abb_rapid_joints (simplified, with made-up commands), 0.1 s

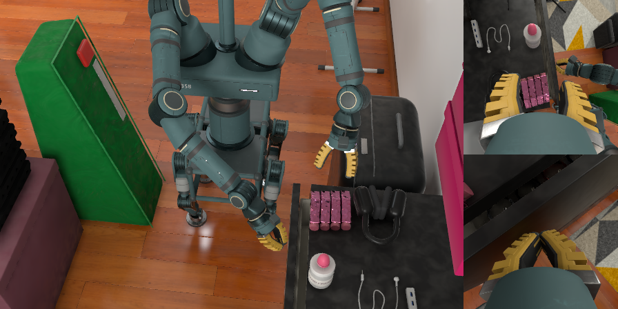R joints 1 104 41 57 84 -14 12, 638 238 146, 35 61 -71, 86 -50 0, 0. L joints -6 28 -36 105 41 27 102, 583 367 455, 46 -13 -88, -29 -96 -1, 58. Torso joints 95. Camera 1527 245 1571, -65 -11 -75, -13 99 -3
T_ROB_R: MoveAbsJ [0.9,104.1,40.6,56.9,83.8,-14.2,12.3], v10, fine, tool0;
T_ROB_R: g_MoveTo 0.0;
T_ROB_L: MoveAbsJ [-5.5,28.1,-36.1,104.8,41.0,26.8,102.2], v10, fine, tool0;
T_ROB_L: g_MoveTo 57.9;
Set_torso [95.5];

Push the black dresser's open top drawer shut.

T_ROB_R: MoveAbsJ [-2.4,106.9,42.9,51.6,87.5,-15.1,8.1], v300, fine, tool0;
T_ROB_L: MoveAbsJ [-5.3,28.2,-36.0,104.7,41.1,26.8,102.1], v10, fine, tool0;
T_ROB_L: g_MoveTo 56.7;
